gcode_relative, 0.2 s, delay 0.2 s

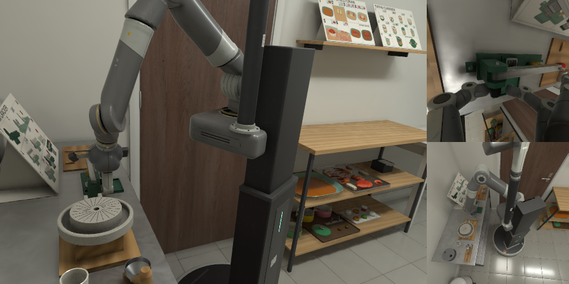R 316 390 56, 40 -18 -90, 80 -40 44, 28, tips 0 -27 158, 30 124 157, 0 24 160, -30 119 162. Base. Camera -484 912 529, 55 -77 -32, -80 -60 8

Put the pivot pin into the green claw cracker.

G91 G1 X-0.6 Y0.7 Z2.4 A0.0 B0.0 C0.0 S27.6
M100 (ring) 0.0 2.6 -1.8
